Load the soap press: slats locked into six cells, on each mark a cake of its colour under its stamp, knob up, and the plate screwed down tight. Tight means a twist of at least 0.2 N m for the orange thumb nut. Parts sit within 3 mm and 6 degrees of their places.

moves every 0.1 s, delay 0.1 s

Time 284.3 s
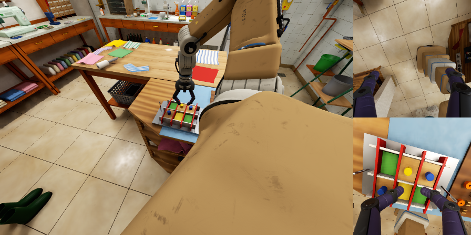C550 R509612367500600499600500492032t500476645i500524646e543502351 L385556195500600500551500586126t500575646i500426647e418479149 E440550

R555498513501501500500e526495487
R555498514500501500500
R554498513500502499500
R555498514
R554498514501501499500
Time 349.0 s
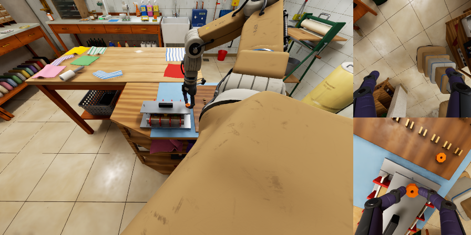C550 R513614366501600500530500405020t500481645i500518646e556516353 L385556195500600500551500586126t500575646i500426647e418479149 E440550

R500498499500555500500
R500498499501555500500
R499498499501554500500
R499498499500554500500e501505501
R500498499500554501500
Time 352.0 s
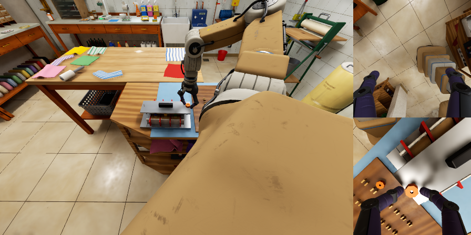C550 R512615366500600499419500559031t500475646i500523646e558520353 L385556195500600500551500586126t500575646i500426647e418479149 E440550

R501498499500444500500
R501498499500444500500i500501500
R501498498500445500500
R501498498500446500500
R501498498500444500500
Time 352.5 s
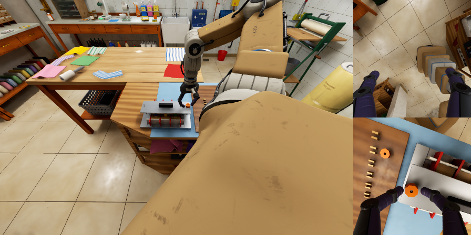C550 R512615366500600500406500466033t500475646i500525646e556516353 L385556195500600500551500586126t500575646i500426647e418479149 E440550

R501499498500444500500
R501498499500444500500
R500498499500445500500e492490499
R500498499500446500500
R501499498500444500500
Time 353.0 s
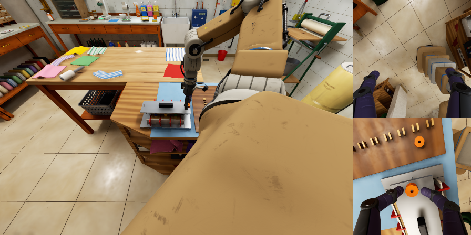C550 R512615366501600500487500401033t500475646i500525646e553511352 L385556195500600500551500586126t500575646i500426647e418479149 E440550

R501498498500444501500
R501498498500445501500
R501498499500445500500
R501498499500445500500
R500498499500445500500e491492499
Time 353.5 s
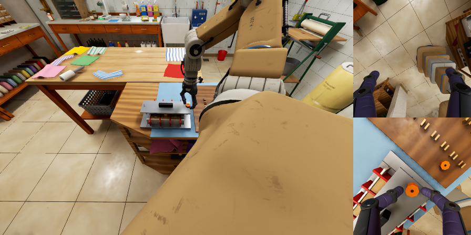C550 R513615366501600500569500428033t500475646i500525646e551508352 L385556195500600500551500586126t500575646i500426647e418479149 E440550

R500498499501445500500
R501499498500445501500
R501498498500445501500
R501498499500445500500
R501498499500446500500e489492498
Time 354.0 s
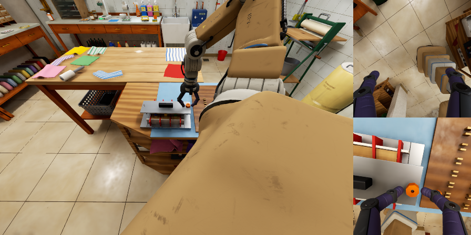C550 R513615366500600500599500517033t500475646i500525646e548504351 L385556195500600500551500586126t500575646i500426647e418479149 E440550

R500499499500453500500
R500498499500462501500
R500498499500477501500
hold
hold
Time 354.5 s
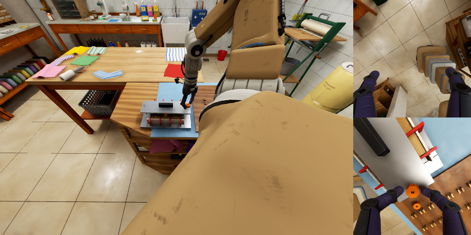C550 R513614366499600500561500579033t500475646i500525646e545501350 L385556195500600500551500586126t500575646i500426647e418479149 E440550

hold
R501498498500502500500t500504500i500496500
R501498498500505500500
R501499498500512500500i500496500
R500499499500519500500t500504500i500496500
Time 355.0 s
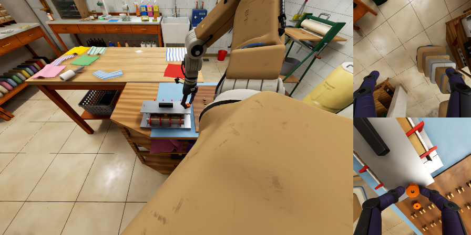C550 R513614366499600500564500577027t500478646i500522646e545501350 L385556195500600500551500586126t500575646i500426647e418479149 E440550

R501498499500527500500i500496500
R501498499500534500500t500504500i500501500
R501499498500543500500t500502499i500495498
R501499498500551499500t500509497i500485495
R500498499501554499500t500515494i500475490
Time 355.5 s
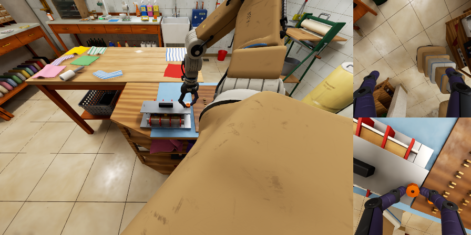C550 R513615366500600500598500518022t500481646i500520646e548504351 L385556195500600500551500586126t500575646i500426647e418479149 E440550

R500498499501556500500t500516493i500475489
R500498499500556500500t500517493e503505502
R500498499500555500500i500476490
R501498499500556500500
R501498499500556500500
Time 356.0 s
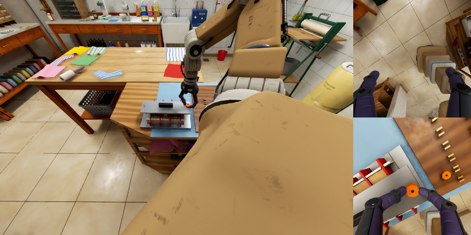C550 R512615366500600500576500435020t500482645i500519646e550507351 L385556195500600500551500586126t500575646i500426647e418479149 E440550

R501498499500556500500
R501498498500555499500
R501498498500555499500
R500498498500556500500
R500498498500555500500e503505501
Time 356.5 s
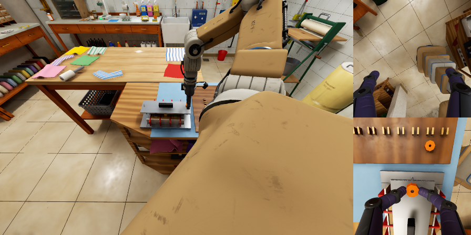C550 R513615366501600500486500401020t500482645i500519646e553511352 L385556195500600500551500586126t500575646i500426647e418479149 E440550

R501498498500556500500
R500497498500555500500
R500498498500555500500
R500498498500555500500
R500498498500555500500
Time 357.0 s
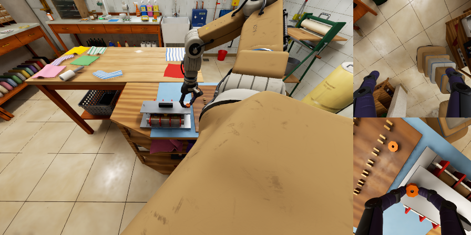C550 R513615366500600499410500457020t500481645i500518646e556515353 L385556195500600500551500586126t500575646i500426647e418479149 E440550

R500498498500556500500
R500498498500555500500
R500498498500555500500e502505501
R499497498500556500500
R499498498501557500500
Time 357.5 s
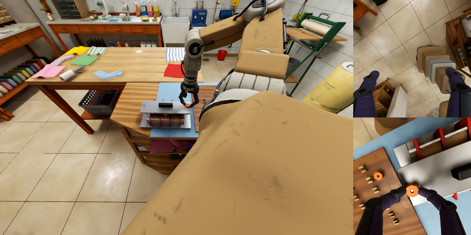C550 R513615366500600499415501553020t500482645i500518646e558519353 L385556195500600500551500586126t500575646i500426647e418480149 E440550

R499498498501554500500
R499497498501549501500
R499497498500538501500e502499499
R499497498500522501500
R499498498500509500500
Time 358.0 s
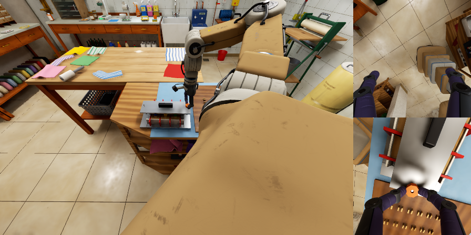C550 R512615366500600500481500598020t500482645i500518646e559522353 L385556195500600500551500586126t500575646i500426647e417479149 E440550

hold
hold
R501498498500500500500
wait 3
R501498498
hold
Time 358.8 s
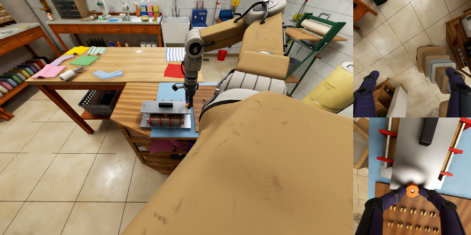C550 R513615366500600500485500599020t500482645i500519646e559521353 L385556195500600500551500586126t500575646i500426647e418479149 E440550

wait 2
Ri500477491
R500498499500498500500t500508497i500489496
R499498499500494501500t500499500i500500501
R499498499500488501500t500498500i500502500
R500498499500481501500t500496500i500504500
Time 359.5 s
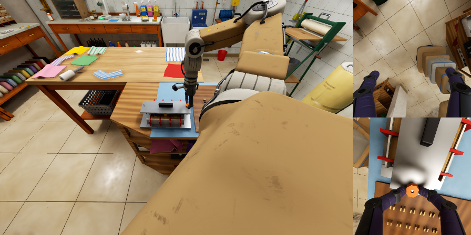C550 R513615366500600499479500598023t500480646i500520647e559521353 L385556195500600500551500586126t500575646i500426647e418479149 E440550

R500499499500474500500t500497500
R501498499501466500500i500503500
R501498498501458500500
R501498498500451500500t500499500
R502498498500447500500t500498500i500501500
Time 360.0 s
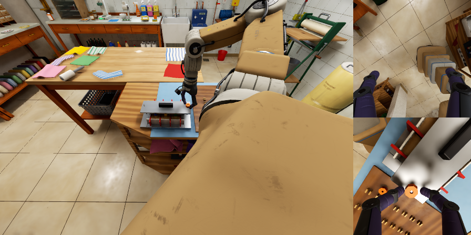C550 R512615366500600500435500576030t500477646i500523646e559520353 L385556195500600500551500586126t500575646i500426647e418479149 E440550

R501498499500446500500i500501500e496489499
R501498499500446500500
R500498499500446500500i500501500
R500498499500445500500
R501499498500446500500
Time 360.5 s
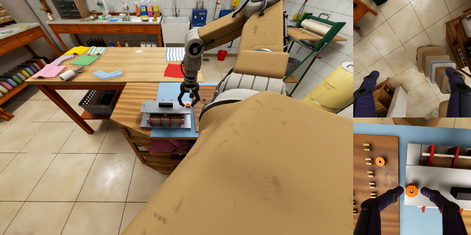C550 R512614366500600500400500491033t500475646i500525647e556515353 L385556195500600500551500586126t500575646i500426647e418479149 E440550

R501498498500446500500
R501498498500446500500
R501498498500445500500e493490499
R501498499500445500500
R501498499500446500500
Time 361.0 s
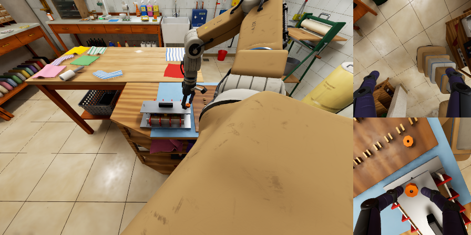C550 R513614366501600500451500413033t500475646i500525647e554512352 L385556195500600500551500586126t500575646i500426647e418479149 E440550

R500499499500445501500
R501499498500445501500
R501498498500447500500
R501498498500446500500e491489498
R500498499500445500500
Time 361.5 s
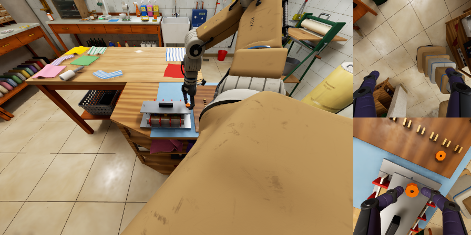C550 R513615366501600500552500414033t500475646i500525647e550507352 L385556195500600500551500586126t500575646i500426647e418479149 E440550

R500498499501445500500
R501498499501447500500
R501498499500446500500
R501498499499446501500
R501498499500445501500
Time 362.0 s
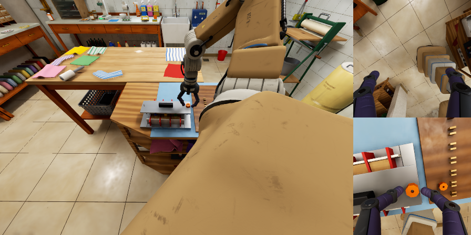C550 R513615366501600501599500484033t500475646i500525647e548504351 L385556195500600500551500586126t500575646i500426647e418479149 E440550

R501498499500448500500
R500498498500454500500
R500499498500462500500
R500499499500478501500
R501498499
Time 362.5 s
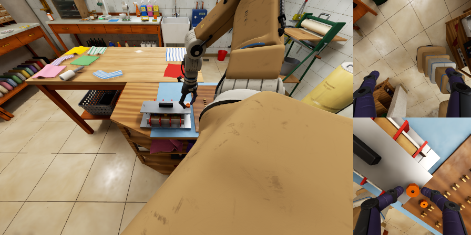C550 R512615366500600500576500565033t500475646i500525647e545501350 L385556195500600500551500586126t500575646i500426647e418479149 E440550

hold
hold
R501499499500502500500t500504500i500495500
R501499499500505500500
R501498498500512500500t500504500i500495500
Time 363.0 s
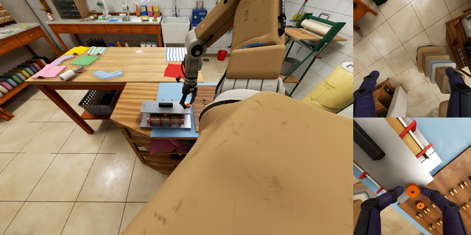C550 R513614366499600500572501570032t500476646i500524647e545501350 L385556195500600500551500586126t500575646i500426647e418479149 E440550

R500498498501519500500t500504500i500495500
R500498498501527500500t500504500i500498500
R501499499500535500500t500504501i500500499e499501501
R501499499500545500500t500503499i500493498
R501499499500553499500t500509496i500483494
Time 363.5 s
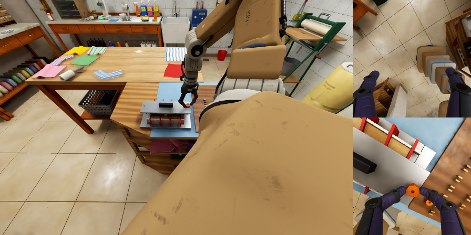C550 R512614366499600501593500537024t500481646i500521647e546502350 L385556195500600500551500586126t500575646i500426647e418479149 E440550

R501499498500557500500t500515493i500474490
R500498499500559500500t500516493i500474489
R500498499500559500500t500517493i500474489
R500498498500559500500i500475489
R500498498500559500500
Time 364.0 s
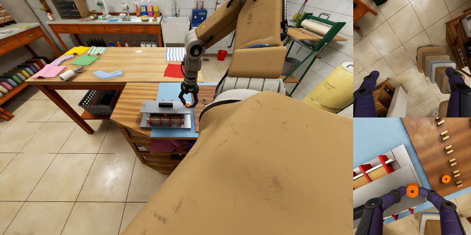C550 R513615366500600500582500443020t500482646i500519646e549506351 L385556195500600500551500586126t500575646i500426647e418479149 E440550

R500498498500558500500
R500498498500559500500
R500498498500559500500
R500498498500558500500e502506502
R500498498500559500500
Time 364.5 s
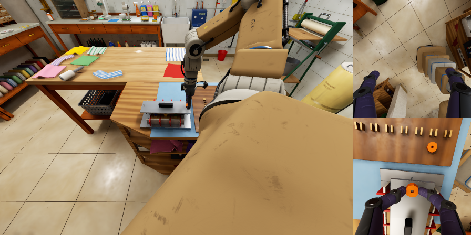C550 R513615366500600500492500400020t500482646i500518646e553510352 L385556195500600500551500586126t500575646i500426647e418479149 E440550

R500498498500559500500
R500498498500557500500
R500498498500557500500
R500498498500559500500
R500498498500559500500
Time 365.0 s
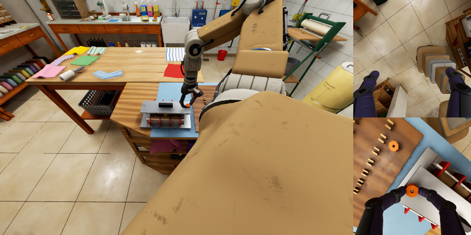C550 R513615366500600500410500456020t500481646i500518646e555515353 L385556195500600500551500586126t500575646i500426647e418479149 E440550

R500498498500559500500
R500498498500559500500e503507501
R500498498500557501500
R500497498500558500500
R500498498500557500500
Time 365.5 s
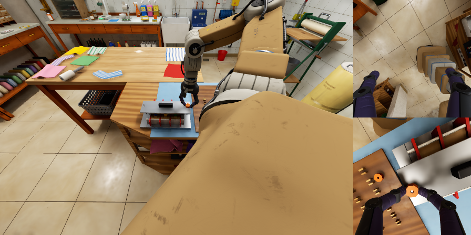C550 R513615366500600499423500564020t500482646i500518646e558520353 L385556195500600500551500586126t500575646i500426647e418479149 E440550

R500498498500550500500
R500497498501540500500
R500497499501524500500
hold
hold
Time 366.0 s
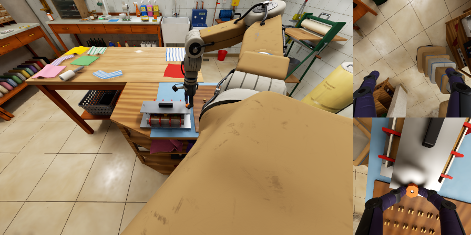C550 R513615366500600500480500598020t500482646i500518646e559523353 L385556195500600500551500586126t500575646i500426647e418479149 E440550

R500498498500500501500
Re500497499
hold
hold
R500498499500498500500t500513495i500481493
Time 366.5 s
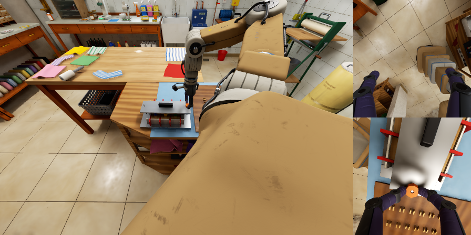C550 R513615366499600500482500598020t500482646i500518646e559521353 L385556195500600500551500586126t500575646i500426647e418479149 E440550

R500498499500495500500t500504498i500493498
R500498498500488500500t500499500i500501500
R500498498500480500500t500497500i500503500
R500498498500472500500t500495500i500505500
R501498499500464500500t500495500i500505500
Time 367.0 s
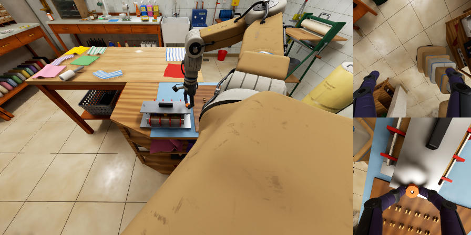C550 R512615366500600500467500594024t500479646i500520647e559521353 L385556195500600500551500586126t500575646i500426647e418479149 E440550

R501499499500454500500
R501499499500446500500
R501498499500442500500e495489500
R501498499500441501500
R501498498500443500500
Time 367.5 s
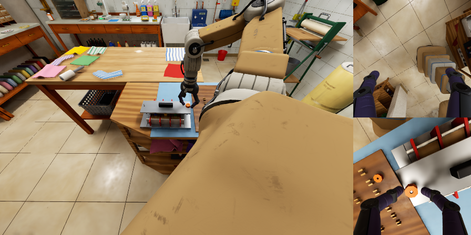C550 R512615366500600499408500539034t500475646i500525647e557518353 L385556195500600500551500586126t500575646i500426647e418479149 E440550

R501498498500442500500
R501498498500442500500
R501498499500442500500
R501499499500443500500e493490499
R501498499500442501500
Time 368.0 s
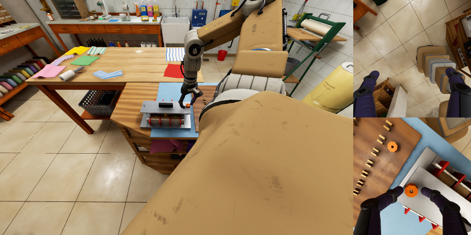C550 R512615366501600499420500441034t500475646i500525647e555514353 L385556195500600500551500586126t500575646i500426647e418479149 E440550

R501498498500442500500
R501498498500442500500
R501498498500441500500
R501498498500442501500
R500498499500442501500e492490498
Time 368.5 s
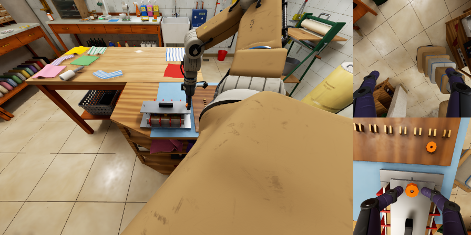C550 R513615366501600500511500401034t500475646i500525647e552510352 L385556195500600500551500586126t500575646i500426647e418479149 E440550

R500498499500442500500
R501499499501442500500
R500499498500442501500
R501498499500441501500
R501498499500441500500
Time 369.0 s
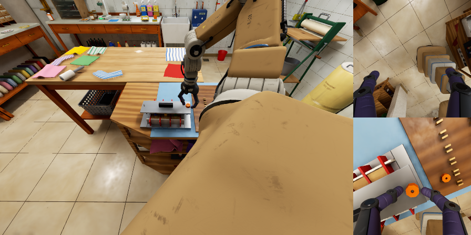C550 R513615366500600500591500458034t500475646i500525647e549505351 L385556195500600500551500586126t500575646i500426647e418479149 E440550

R501498499501442500500
R500498499500442500500
R501498498500442500500e490492498
R501498499500443501500
R501498499500451501500
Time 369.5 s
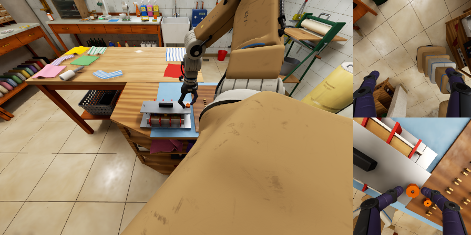C550 R513615366500600500581500558034t500475646i500525647e545502350 L385556195500600500551500586126t500575646i500426647e418479149 E440550

R501499499500461500500
R500499498500477500500
R500498498500491500500
hold
R501498499
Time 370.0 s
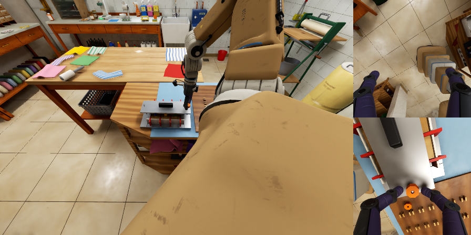C550 R513615366500600500536500593034t500475646i500525647e543500350 L385556195500600500551500586126t500575646i500426647e418479149 E440550

Rt500504500i500495500
R501499499500502500500
R500499499500505500500t500504500i500495500
R500498499500512500500t500504500i500495500
R501498498500519500500t500504500i500495500
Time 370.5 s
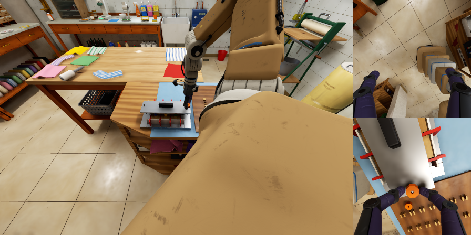C550 R513615366500600500541500591026t500479646i500521647e543500350 L385556195500600500551500586126t500575646i500426647e418479149 E440550

R501498498500527500500t500504500i500499500
R501499498500535500500t500505498i500490496
R500499499501545500500t500511496i500480492
R500498499501553500500t500516493i500473488e503504502
R500498499500556500500
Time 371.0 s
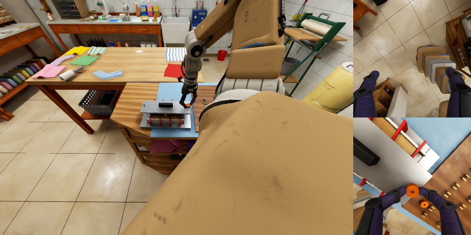C550 R513615366500600500586500551021t500481646i500519646e546502350 L385556195500600500551500586126t500575646i500426647e418479149 E440550

R500498499500558500500t500517493
R500498499500558500500
R500498498501558500500
R500497499501558500500
R500498498500559500500
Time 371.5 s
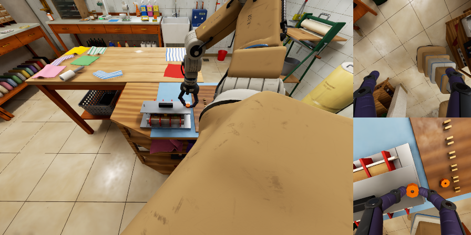C550 R513615366500600501583500445020t500482645i500519646e550506351 L385556195500600500551500586126t500575646i500426647e418479149 E440550

R500498498500558500500
R500497498500558500500e502505501
R500498498500556500500
R501498498500557500500
R500497498500558500500
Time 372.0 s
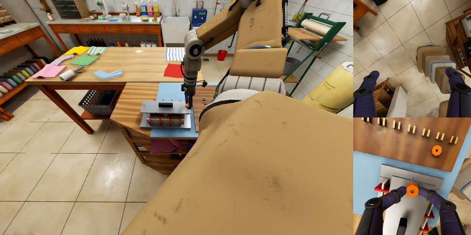C550 R512615366500600500506500400020t500482645i500518646e552509352 L385556195500600500551500586126t500575646i500426647e418479149 E440550

R500497498500558500500
R500498498500558500500
R500498498500557500500
R500497498500557500500
R500497498500557500500e503506501
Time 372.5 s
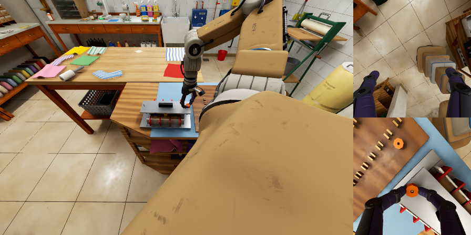C550 R513615366501600500417500444020t500481646i500518646e555514353 L385556195500600500551500586126t500575646i500426647e418479149 E440550

R500498498500557500500
R500498498500557501500
R500497498500557501500
R500497498500558500500
R500498498500557500500
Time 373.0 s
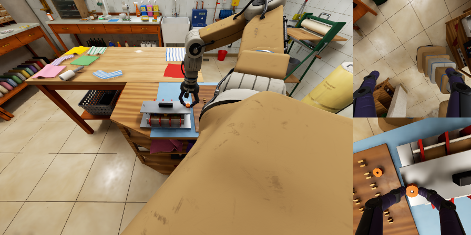C550 R512615366500600499413500550020t500481646i500518646e558519353 L385556195500600500551500586126t500575646i500426647e418479149 E440550

R500498498500557500500e502506501
R500497498500549500500
R500497498500539500500
R500497498500523500500
R500497498501509500500
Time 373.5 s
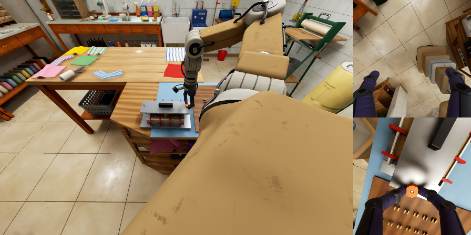C550 R513615366500600499471501596020t500482646i500518646e559522353 L385556195500600500551500586126t500575646i500426647e418479149 E440550

hold
hold
R500498499500497501500t500513495i500481493
R500498499500494501500t500504499i500493498
R500498498500488500500t500499500i500501500
